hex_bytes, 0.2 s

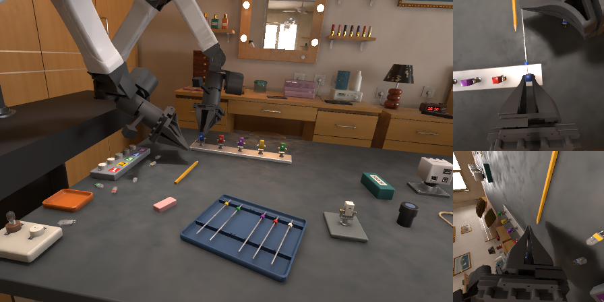R -93 226 627, 85 53 7, -53 83 14, 0. L -58 221 753, -8 91 -40, -98 1 22, 12. Camera 1015, 2 34 94, 100 -6 0

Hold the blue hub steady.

7F080580C800800800FFF800800800800800800DA6
